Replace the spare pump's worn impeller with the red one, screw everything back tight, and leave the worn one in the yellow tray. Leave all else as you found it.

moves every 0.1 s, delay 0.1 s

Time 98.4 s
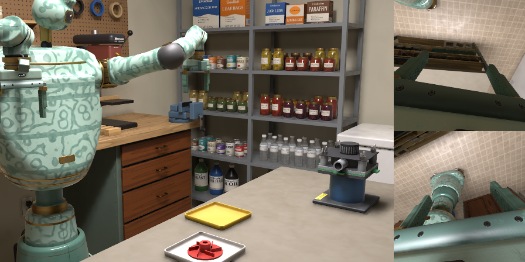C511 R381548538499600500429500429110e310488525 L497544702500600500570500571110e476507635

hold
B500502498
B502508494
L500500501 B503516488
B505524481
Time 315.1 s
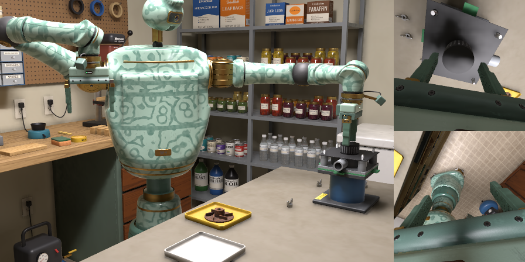C511 R419548575499600501402500480110e352488603 L619575599500600499445499416076e600524669

L456483490501502500478
L449491489
L448501489501502500500
L448511489
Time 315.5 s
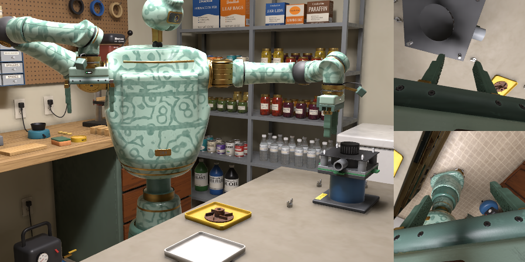C511 R419548575499600501402500480110e352488603 L599571594501600500443501418054e599524666

L451521490500502501500
L456531491
L463540493500501501500
L470548494
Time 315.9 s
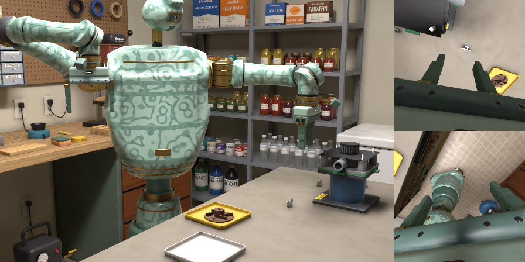C511 R419548575500600501402500480110e352488603 L580583590501600500441500419054e598528660

L478552496
L485554497500501500500e496517490
L491553499
L495550500
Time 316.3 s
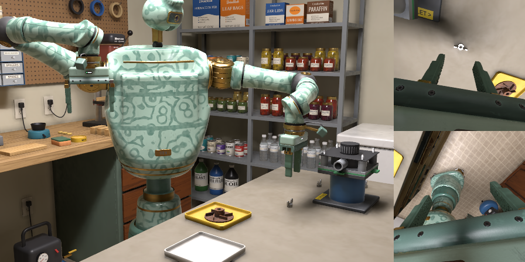C511 R419548575500600501402500480110e352488603 L573606589500600501440501420054e596536655

L498541500
L499529501
L500517501
L500507500499500500500
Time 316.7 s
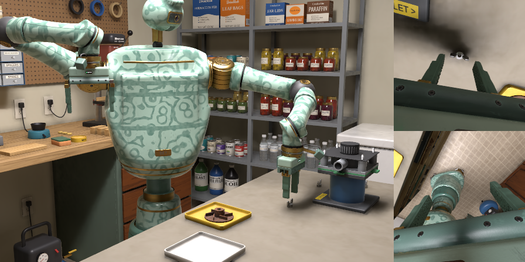C511 R419548575500600501402500480110e352488603 L572619589500600501440501420054e595542653

hold
hold
L500505501
L500511501500501500500
L500514500
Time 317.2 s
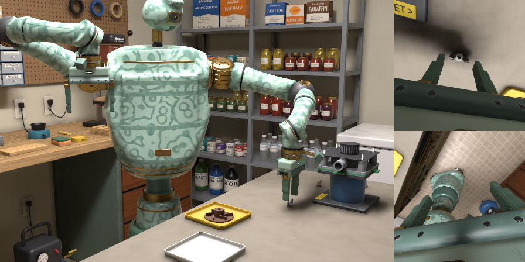C511 R419548575500600501402500480110e352488603 L572621589500600500440500420054e594543653

L500513500
L500508500
L500504501
hold
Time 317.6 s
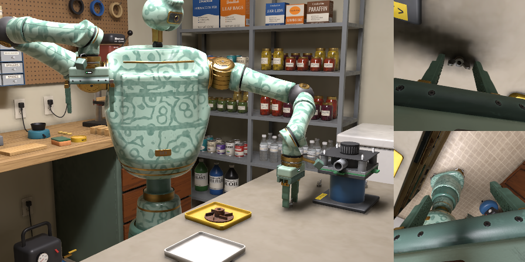C511 R419548575500600501402500480110e352488603 L572626589500600500440500420054e594545652

L500500500
L500499500500500500479
hold
hold
L500500500
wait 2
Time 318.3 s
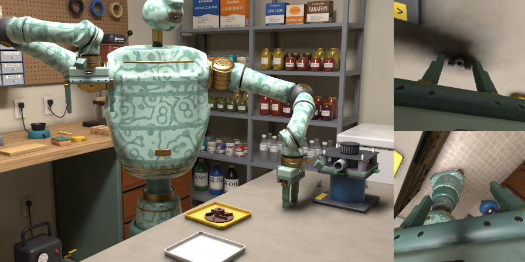C511 R419548575500600501402500480110e352488603 L572626589500600500440500420054e594545652

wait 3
L500499501500500500494
hold
hold
L500500500
L500499500
L500493500
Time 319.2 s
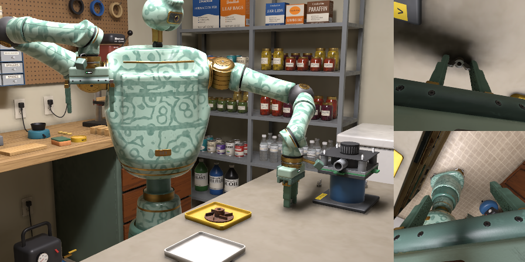C511 R419548575500600501402500480110e352488603 L573626589500600500440500420039e594545652

L500484500
L500470501
L502458501500499500500
L505450502500498500500
